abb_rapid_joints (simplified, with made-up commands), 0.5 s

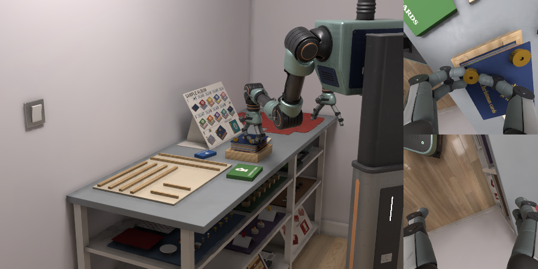R joints 45 2 50 -1 -94 -20, 639 -268 119, 0 -4 -100, 95 32 -1, 126, tips 0 -86 139, 12 85 140, -12 85 140. L joints 21 -6 82 -6 -103 -163, 531 193 87, 0 0 -100, 96 28 0, 19, tips 0 21 130, 12 -16 131, -12 -13 131. Torso joints 816. Base. Camera -1508 1193 741, 90 -34 -26, -35 -94 0
T_ROB_R: MoveAbsJ [44.9,2.1,49.7,-0.7,-94.2,-20.0], v10, fine, tool0;
T_ROB_R: g_MoveTo 126.1;
T_ROB_R: Set_thumb [0.0,-85.7,138.6];
T_ROB_R: Set_index [11.5,84.6,140.1];
T_ROB_R: Set_middle [-11.5,84.6,140.3];
T_ROB_L: MoveAbsJ [21.2,-6.3,82.1,-5.9,-103.1,-162.9], v10, fine, tool0;
T_ROB_L: g_MoveTo 18.8;
T_ROB_L: Set_thumb [0.0,21.1,129.7];
T_ROB_L: Set_index [11.5,-16.3,131.3];
T_ROB_L: Set_middle [-11.5,-13.4,130.6];
Set_torso [815.7];
Set_base [0.0,0.0,0.0];

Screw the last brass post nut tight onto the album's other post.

T_ROB_R: Set_thumb [0.0,-86.2,138.5];
T_ROB_R: Set_index [11.5,84.9,140.4];
T_ROB_R: Set_middle [-11.5,84.9,140.5];
T_ROB_L: MoveAbsJ [21.4,-6.3,81.8,-6.1,-103.1,-108.5], v10, fine, tool0;
T_ROB_L: g_MoveTo 31.0;
T_ROB_L: Set_thumb [0.0,24.6,129.5];
T_ROB_L: Set_index [11.5,-23.8,131.3];
T_ROB_L: Set_middle [-11.5,-23.0,130.6];
Set_base [0.0,-0.1,0.0];
